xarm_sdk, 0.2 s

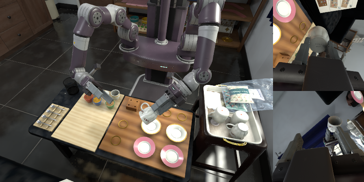R 543 -113 282, 43 90 -7, -49 16 -86, 85. L 519 120 267, 56 -60 -57, 38 -43 82, 41. Base. Camera 937 179 822, -64 -23 -73, -33 94 -1
right.set_servo_cartesian([542.8, -113.2, 281.5, -94.8, 30.5, -27.9])
right.set_gripper_position(769)
left.set_servo_cartesian([518.5, 120.3, 266.5, 124.8, -0.7, 42.7])
left.set_gripper_position(375)
base.move(0.0, 0.0, 0.0)

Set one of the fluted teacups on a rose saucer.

right.set_servo_cartesian([551.5, -65.4, 265.6, -90.5, 33.9, -16.1])
left.set_servo_cartesian([533.8, 80.8, 271.5, 119.2, -0.6, 41.7])
left.set_gripper_position(272)
base.move(0.0, 0.1, 0.0)
